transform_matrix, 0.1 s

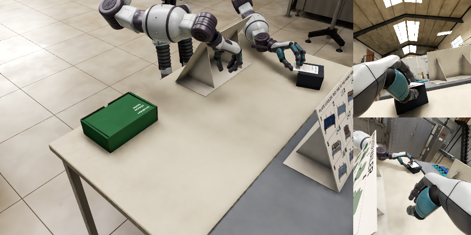R 702 -197 964, -14 9 -99, 41 91 3, 18, tips 21 38 153, 30 77 155, 6 77 155. L 764 206 880, 84 -19 -51, -54 -29 -79, 24, tips 22 -36 153, 30 -80 155, 6 -80 155. Base. Camera 1546 -1000 1618, -65 42 -63, 55 84 0
right matrix: -0.901 0.410 -0.142 0.702 0.400 0.912 0.092 -0.197 0.167 0.026 -0.986 0.964; gripper: 0.018; thumb: 0.021 0.038 0.153; index: 0.030 0.077 0.155; middle: 0.006 0.077 0.155
left matrix: -0.004 -0.542 0.840 0.764 -0.939 -0.287 -0.190 0.206 0.344 -0.790 -0.508 0.880; gripper: 0.024; thumb: 0.022 -0.036 0.153; index: 0.030 -0.080 0.155; middle: 0.006 -0.080 0.155
base: 0.000 0.000 0.000

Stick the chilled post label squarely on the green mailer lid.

right matrix: -0.901 0.410 -0.142 0.702 0.400 0.912 0.092 -0.197 0.168 0.026 -0.985 0.963; gripper: 0.019; thumb: 0.021 0.039 0.153; middle: 0.006 0.078 0.155
left matrix: -0.001 -0.543 0.840 0.773 -0.939 -0.288 -0.188 0.207 0.344 -0.789 -0.510 0.879; gripper: 0.021; thumb: 0.022 -0.037 0.153; index: 0.030 -0.078 0.154; middle: 0.006 -0.079 0.154
